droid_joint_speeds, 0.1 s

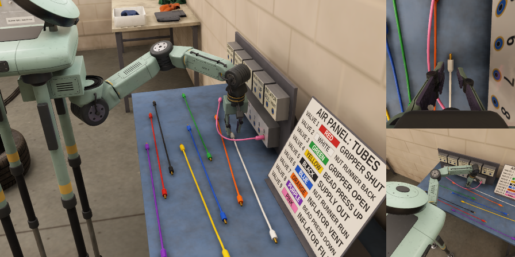R joints -30 111 93 88 -104 -98 -143, 759 -94 48, 1 21 -98, 100 -6 -1, 28. Torso joints 593. Base. Camera 385 -1384 800, 14 86 -49, 98 -19 -4

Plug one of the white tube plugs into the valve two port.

[-0.01, -0.07, 0.04, 0.08, 0.07, 0.06, -0.06, 0.77, 0.000, 0.000, 0.000, 0.00]
